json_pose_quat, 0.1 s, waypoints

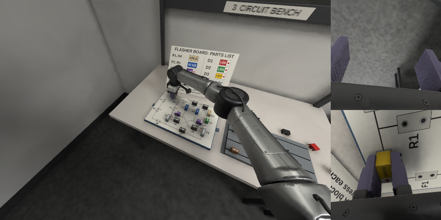R 701 -315 22, 0 0 -100, -62 79 0, 17. L 526 452 264, 0 0 -100, 64 -77 0, 94. Base. Head -25 52. Camera 228 -32 556, 56 -26 -79, -42 -91 0
{"right": {"position": [0.701, -0.315, 0.022], "rotation": [0.002, 0.327, -0.945, 0.000], "gripper": 0.017}, "left": {"position": [0.526, 0.452, 0.264], "rotation": [0.000, 0.940, 0.341, 0.002], "gripper": 0.094}, "base": [0.000, 0.000, 0.000], "head": [-0.435, 0.906]}

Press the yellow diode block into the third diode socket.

{"right": {"position": [0.701, -0.315, 0.008], "rotation": [0.001, 0.326, -0.946, 0.000], "gripper": 0.000}, "left": {"position": [0.526, 0.451, 0.264]}, "base": [0.000, 0.000, 0.001], "head": [-0.428, 0.909]}
